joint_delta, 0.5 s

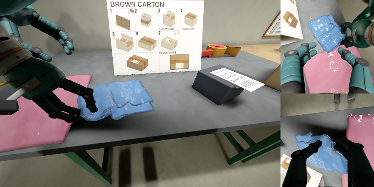R joints 98 -9 -90 52 86 -99 -8, 377 113 30, 1 -44 -90, 0 90 -44, 26, tips 0 -22 145, 12 21 147, -12 21 147. L joints 64 53 -38 75 109 -93 12, 500 182 147, -22 -60 -77, -94 34 0, 56, tips 0 37 146, 12 -36 146, -12 -36 146. Torso joints 474. Base. Head -7 40. Camera 192 -10 235, 76 -9 -65, -12 -99 0

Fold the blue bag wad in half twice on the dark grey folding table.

R525489521485509479494528t500485500i500515500m500515500 L500500500500500500500501t500500500i500500500m500500500 E501500
